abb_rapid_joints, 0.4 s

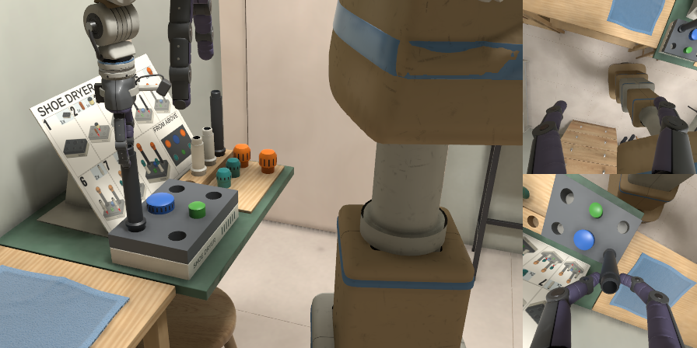R joints 86 6 -115 57 -66 10 47, 466 -165 222, 0 0 -100, -13 99 0, 23, tips 0 -20 145, 0 20 146. L joints 129 36 -90 134 -84 38 -80, 266 224 502, 0 0 -100, 0 -100 0, 126, tips 0 75 146, 0 -74 147. Torso joints 661. Base. Camera 169 769 666, 5 -89 -45, -100 -6 -1
T_ROB_R: MoveAbsJ [86.2,5.6,-115.3,57.3,-65.7,10.0,47.1], vmax, fine, tool0;
T_ROB_R: g_MoveTo 23.4;
T_ROB_R: Set_thumb [0.0,-20.3,145.4];
T_ROB_R: Set_index [0.0,19.7,146.1];
T_ROB_L: MoveAbsJ [128.8,36.4,-89.7,133.9,-84.2,38.4,-80.3], vmax, fine, tool0;
T_ROB_L: g_MoveTo 126.1;
T_ROB_L: Set_thumb [0.0,74.6,146.0];
T_ROB_L: Set_index [0.0,-74.0,146.6];
Set_torso [661.2];
Set_base [0.0,0.0,0.0];

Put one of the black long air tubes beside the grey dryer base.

T_ROB_R: MoveAbsJ [84.9,5.0,-115.8,55.9,-64.6,9.7,46.6], vmax, fine, tool0;
T_ROB_R: g_MoveTo 8.7;
T_ROB_R: Set_thumb [0.0,0.5,136.5];
T_ROB_R: Set_index [0.0,-10.6,132.3];
